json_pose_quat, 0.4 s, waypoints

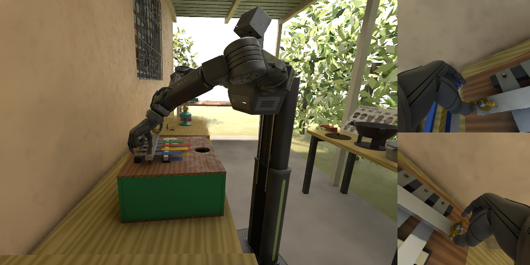R 533 -128 1082, 0 0 -100, 97 -22 0, 26, tips 8 11 104, 13 64 105, 5 36 62, -8 33 55, -18 33 50. L 603 188 1083, 0 0 -100, -98 -18 0, 29, tips 8 -9 104, 13 -64 105, 5 -36 63, -8 -33 55, -18 -33 50. Base. Camera 587 861 1318, -27 -93 -25, -96 28 2
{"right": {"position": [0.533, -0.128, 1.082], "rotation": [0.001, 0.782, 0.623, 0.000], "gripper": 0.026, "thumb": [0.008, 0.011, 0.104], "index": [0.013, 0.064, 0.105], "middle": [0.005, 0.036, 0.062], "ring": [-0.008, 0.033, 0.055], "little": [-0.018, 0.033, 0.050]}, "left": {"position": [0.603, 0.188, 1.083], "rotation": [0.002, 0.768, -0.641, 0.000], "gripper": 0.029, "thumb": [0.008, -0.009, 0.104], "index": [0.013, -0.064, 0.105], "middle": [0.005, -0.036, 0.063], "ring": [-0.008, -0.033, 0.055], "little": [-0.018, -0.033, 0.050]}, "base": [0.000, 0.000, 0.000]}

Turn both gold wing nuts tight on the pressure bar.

{"right": {"position": [0.533, -0.124, 1.082], "thumb": [0.015, 0.011, 0.105], "index": [0.013, 0.063, 0.105], "little": [-0.017, 0.033, 0.049]}, "left": {"position": [0.606, 0.187, 1.083], "rotation": [0.002, 0.767, -0.641, 0.001], "gripper": 0.008, "thumb": [0.011, -0.019, 0.104], "middle": [0.005, -0.036, 0.062], "little": [-0.018, -0.033, 0.051]}}
